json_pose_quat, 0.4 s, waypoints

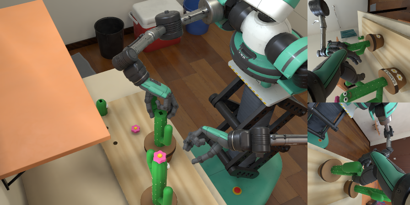R 523 105 252, 15 38 -91, -92 39 1, 40, tips 17 21 125, 22 76 126, 4 76 125, -9 40 66, -21 39 60. L 493 268 218, 83 -5 -55, 8 100 2, 38, tips 15 -20 125, 24 -73 125, 6 -73 125, -10 -40 66, -21 -39 59. Base. Camera 883 805 1152, -30 -61 -73, -90 43 0
{"right": {"position": [0.523, 0.105, 0.252], "rotation": [0.175, -0.538, 0.816, 0.121], "gripper": 0.040, "thumb": [0.017, 0.021, 0.125], "index": [0.022, 0.076, 0.126], "middle": [0.004, 0.076, 0.125], "ring": [-0.009, 0.040, 0.066], "little": [-0.021, 0.039, 0.060]}, "left": {"position": [0.493, 0.268, 0.218], "rotation": [0.474, 0.038, 0.879, -0.010], "gripper": 0.038, "thumb": [0.015, -0.020, 0.125], "index": [0.024, -0.073, 0.125], "middle": [0.006, -0.073, 0.125], "ring": [-0.010, -0.040, 0.066], "little": [-0.021, -0.039, 0.059]}, "base": [0.000, 0.000, 0.000]}

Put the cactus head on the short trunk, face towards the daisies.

{"right": {"position": [0.522, 0.068, 0.312], "rotation": [0.193, -0.495, 0.840, 0.108], "gripper": 0.061, "thumb": [0.016, 0.009, 0.124], "index": [0.024, 0.085, 0.126], "middle": [0.006, 0.084, 0.125], "little": [-0.021, 0.039, 0.059]}, "left": {"thumb": [0.014, -0.020, 0.125], "little": [-0.022, -0.039, 0.059]}}
